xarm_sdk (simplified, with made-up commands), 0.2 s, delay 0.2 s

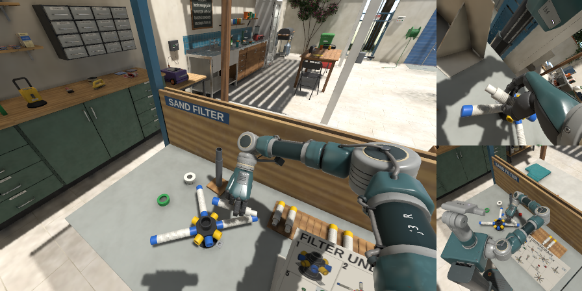R 464 -135 159, -8 12 -99, -90 42 13, 22, tips 15 28 124, 23 64 126, 6 65 125, -10 42 56, -22 41 51. Base. Camera 140 -17 687, 78 -11 -61, -14 -99 0
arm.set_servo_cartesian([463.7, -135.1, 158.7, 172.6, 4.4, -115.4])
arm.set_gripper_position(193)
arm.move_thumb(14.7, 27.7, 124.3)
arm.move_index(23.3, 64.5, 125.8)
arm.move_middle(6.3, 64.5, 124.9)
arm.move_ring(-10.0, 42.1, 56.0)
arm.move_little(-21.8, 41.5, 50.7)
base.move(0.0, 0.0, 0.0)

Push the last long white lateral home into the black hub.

arm.set_servo_cartesian([420.6, -84.1, 149.5, 169.8, 6.3, -71.8])
arm.set_gripper_position(60)
arm.move_thumb(17.6, 56.5, 113.4)
arm.move_index(21.0, 47.3, 120.0)
arm.move_middle(5.6, 50.5, 119.1)
arm.move_ring(-10.2, 42.3, 55.9)
arm.move_little(-21.1, 40.6, 51.4)
base.move(0.0, -0.1, 0.0)
